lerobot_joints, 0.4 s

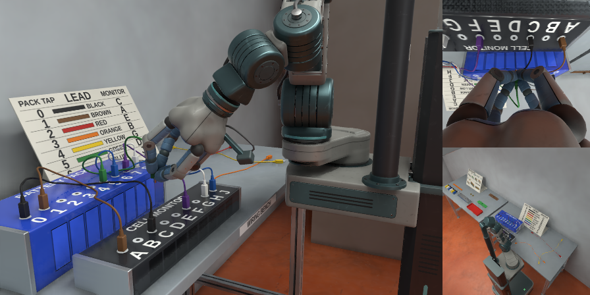R joints -71 -30 11 122 54 35 15, 291 481 159, 66 8 -75, 47 73 50, 4, tips 0 -6 157, 10 0 158, 0 17 155, -17 0 155. Torso joints 593. Base. Camera -119 1043 360, 45 -87 -23, -89 -46 -1
{"j1.pos": -70.6, "j2.pos": -30.1, "j3.pos": 11.3, "j4.pos": 122.2, "j5.pos": 53.9, "j6.pos": 34.7, "j7.pos": 15.3, "grip.pos": 2, "thumb_x.pos": 0.0, "thumb_y.pos": -5.6, "thumb_z.pos": 156.6, "index_x.pos": 10.4, "index_y.pos": 0.0, "index_z.pos": 157.6, "middle_x.pos": 0.0, "middle_y.pos": 17.0, "middle_z.pos": 155.4, "ring_x.pos": -16.9, "ring_y.pos": 0.0, "ring_z.pos": 155.4, "t1.pos": 593.0, "forward.pos": 0.0, "left.pos": 0.0, "turn_left.pos": 0.0}

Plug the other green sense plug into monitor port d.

{"j1.pos": -72.5, "j2.pos": -30.6, "j3.pos": 20.0, "j4.pos": 125.1, "j5.pos": 52.1, "j6.pos": 29.4, "j7.pos": 26.8, "grip.pos": 0, "thumb_x.pos": 0.0, "thumb_y.pos": 15.1, "thumb_z.pos": 142.3, "index_x.pos": -22.8, "index_y.pos": 0.0, "index_z.pos": 132.9, "middle_x.pos": 0.0, "middle_y.pos": -11.9, "middle_z.pos": 136.8, "ring_x.pos": 11.9, "ring_y.pos": 0.0, "ring_z.pos": 136.7, "t1.pos": 593.1, "forward.pos": 0.0, "left.pos": 0.1, "turn_left.pos": 0.0}
